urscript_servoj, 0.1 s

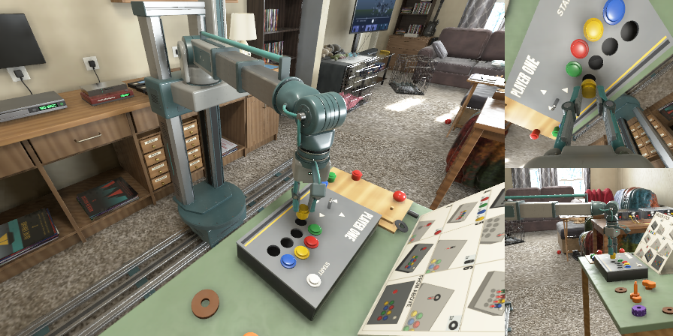R joints 21 90 170 170 0 -91 27, 799 -280 116, 0 0 -100, -74 -67 0, 24. Torso joints 648. Base. Camera 1004 -672 513, -57 60 -57, 72 69 1
servoj([0.3584, 1.5775, 0.170, 0.170, 0.0032, -1.5823, 0.4770])
rq_move(192)
set_torso([0.648])
set_base([0.000, 0.000, 0.0000])

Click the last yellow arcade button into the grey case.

servoj([0.3590, 1.5726, 0.170, 0.170, 0.0028, -1.5763, 0.4764])
rq_move(224)
set_base([0.000, 0.000, -0.0001])
